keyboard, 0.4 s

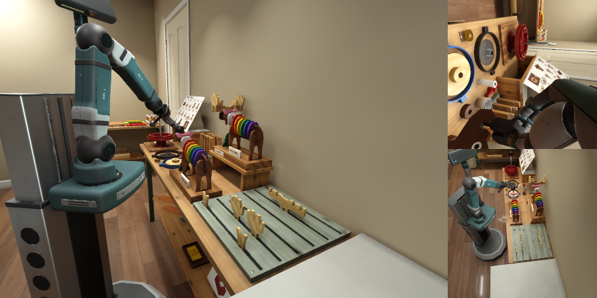R -251 206 1192, 65 66 37, -46 -5 89, 4, tips 14 37 124, 24 56 126, 6 57 125. Base. Camera 1254, 1 26 97, 100 -3 0

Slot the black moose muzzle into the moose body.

> f19 x4
